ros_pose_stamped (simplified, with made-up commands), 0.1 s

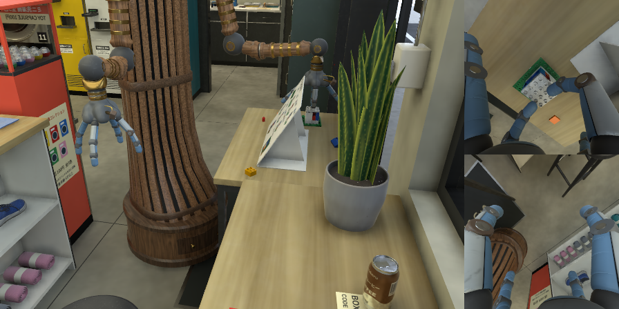R 444 -500 898, 12 0 -99, -70 -71 -8, 195, tips 0 -110 179, 109 0 179, 0 109 179, -109 0 179. L 498 521 850, 0 -1 -100, 68 -73 1, 34, tips 0 27 163, 143 0 160, 0 -26 163, -146 0 157. Base. Camera 1656 -921 1487, -70 56 -45, 63 78 0
right_pose: {position: {x: 0.4442, y: -0.4999, z: 0.8984}, orientation: {x: -0.923, y: 0.379, z: -0.054, w: 0.022}}
right_gripper: {position: 0.1954}
right_thumb: {thumb_x: 0.0000, thumb_y: -0.1096, thumb_z: 0.1789}
right_index: {index_x: 0.1094, index_y: 0.0000, index_z: 0.1790}
right_middle: {middle_x: 0.0000, middle_y: 0.1094, middle_z: 0.1790}
right_ring: {ring_x: -0.1094, ring_y: 0.0000, ring_z: 0.1790}
left_pose: {position: {x: 0.4978, y: 0.5215, z: 0.8502}, orientation: {x: 0.931, y: 0.365, z: 0.001, w: 0.004}}
left_gripper: {position: 0.0336}
left_thumb: {thumb_x: 0.0000, thumb_y: 0.0272, thumb_z: 0.1634}
left_index: {index_x: 0.1434, index_y: 0.0000, index_z: 0.1600}
left_middle: {middle_x: 0.0002, middle_y: -0.0260, middle_z: 0.1633}
left_ring: {ring_x: -0.1461, ring_y: 0.0000, ring_z: 0.1572}
base: {forward: 0.0000, left: 0.0000, turn_left: 0.000}

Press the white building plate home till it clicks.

right_pose: {position: {x: 0.4443, y: -0.4999, z: 0.8983}, orientation: {x: -0.923, y: 0.379, z: -0.054, w: 0.022}}
left_pose: {position: {x: 0.4969, y: 0.5204, z: 0.8474}, orientation: {x: 0.931, y: 0.365, z: 0.001, w: 0.004}}
left_gripper: {position: 0.0275}
left_thumb: {thumb_x: 0.0000, thumb_y: 0.0242, thumb_z: 0.1594}
left_index: {index_x: 0.1424, index_y: 0.0000, index_z: 0.1600}
left_middle: {middle_x: 0.0002, middle_y: -0.0160, middle_z: 0.1573}
left_ring: {ring_x: -0.1411, ring_y: 0.0000, ring_z: 0.1622}
base: {forward: 0.0001, left: -0.0001, turn_left: 0.000}
